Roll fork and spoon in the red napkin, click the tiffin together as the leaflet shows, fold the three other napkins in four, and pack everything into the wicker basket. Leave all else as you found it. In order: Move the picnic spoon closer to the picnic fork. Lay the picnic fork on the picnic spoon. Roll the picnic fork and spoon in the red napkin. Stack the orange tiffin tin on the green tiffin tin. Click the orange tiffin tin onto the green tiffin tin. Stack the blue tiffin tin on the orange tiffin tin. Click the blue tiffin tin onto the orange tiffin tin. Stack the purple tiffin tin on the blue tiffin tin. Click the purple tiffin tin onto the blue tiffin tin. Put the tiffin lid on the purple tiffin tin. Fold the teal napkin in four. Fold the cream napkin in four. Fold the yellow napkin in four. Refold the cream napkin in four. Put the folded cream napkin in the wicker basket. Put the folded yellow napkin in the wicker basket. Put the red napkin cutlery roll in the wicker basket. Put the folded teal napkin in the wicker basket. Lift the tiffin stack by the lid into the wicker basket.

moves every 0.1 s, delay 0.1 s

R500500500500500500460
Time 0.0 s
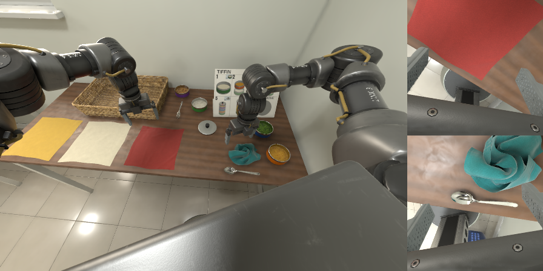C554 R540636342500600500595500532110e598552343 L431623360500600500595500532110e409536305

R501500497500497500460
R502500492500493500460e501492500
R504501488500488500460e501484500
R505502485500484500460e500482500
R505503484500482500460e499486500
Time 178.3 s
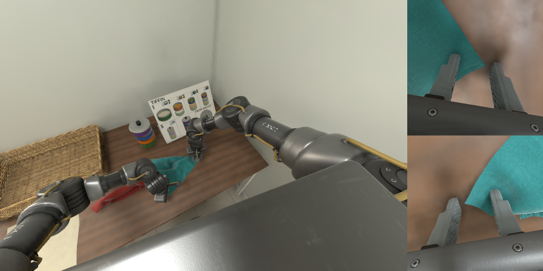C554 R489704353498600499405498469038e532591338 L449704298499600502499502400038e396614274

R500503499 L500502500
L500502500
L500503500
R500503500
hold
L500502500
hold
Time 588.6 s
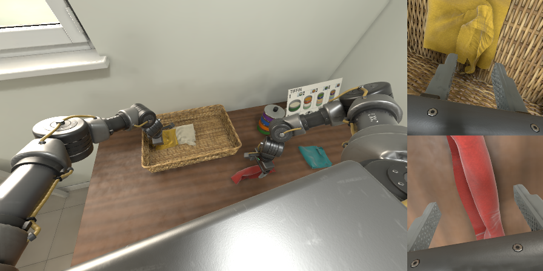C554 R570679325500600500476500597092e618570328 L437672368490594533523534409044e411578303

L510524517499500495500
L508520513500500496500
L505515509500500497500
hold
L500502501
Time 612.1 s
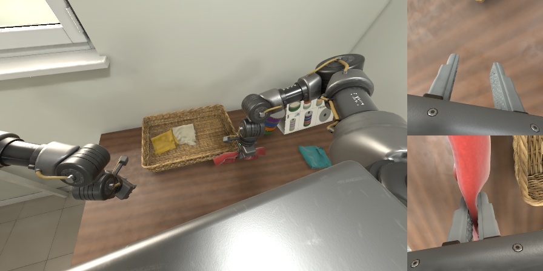C554 R542656332500600499476501597008e594558344 L422650297492594533585524452040e374556287

R466497509
R467497509
R467498509
R467498510
R467498510
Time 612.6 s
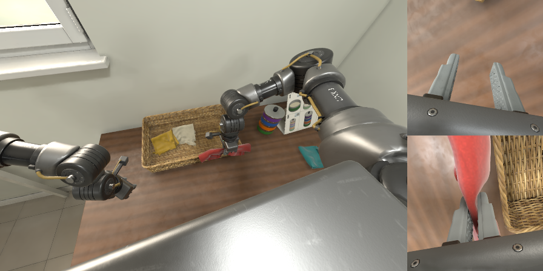C554 R523654337500600499476501597008e573557350 L422650297492594533585524452040e374556287

R467498511
R467499511499500500500
R467499511
R468499511e469497500
R468499511
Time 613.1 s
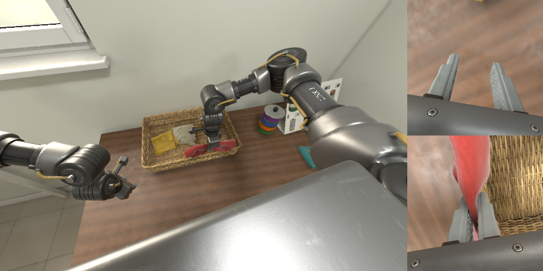C554 R506654342500600498476502597008e560558351 L422650297492594533585524452040e374556287

R468499511
R468500510500500500500
R468501510
R468504511499500500500
R469508511
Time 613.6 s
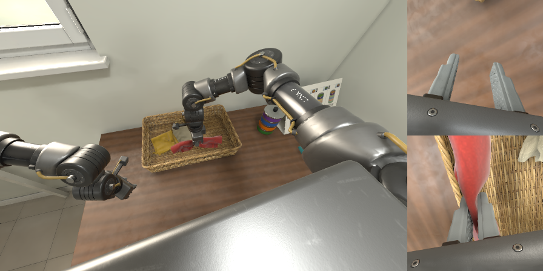C554 R487655349501600497476503597008e539559349 L422650297492594533585524452040e374556287

R470512511499499500500
R472515509
R475519508499499500500
R480523507
R487529504
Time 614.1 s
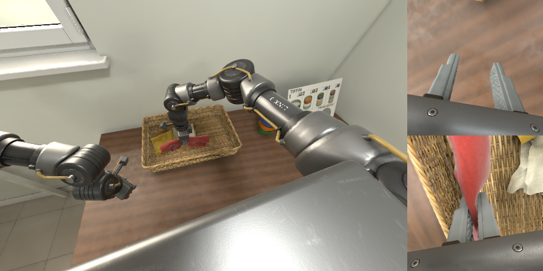C554 R473662354501600495475505597008e525564344 L422650297492594533585524452040e374556287

R494532502
R498534501
R499533501
R499534501
R498532501
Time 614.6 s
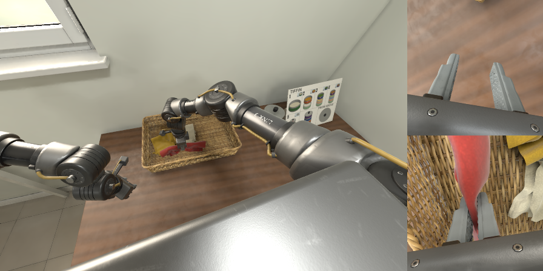C554 R469679355501600495474506596008e515577336 L422650297492594533585524452040e374556287

R499526502
R500519501
R500510501
hold
hold
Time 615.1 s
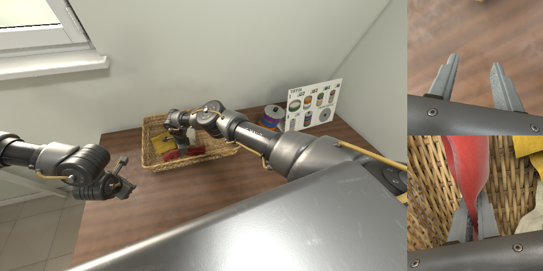C554 R469692356501600495474505597008e509587328 L422650297492594533585524452040e374556287

hold
hold
R500501500
R500502500
R500503500e497502498
R500504500e497502497
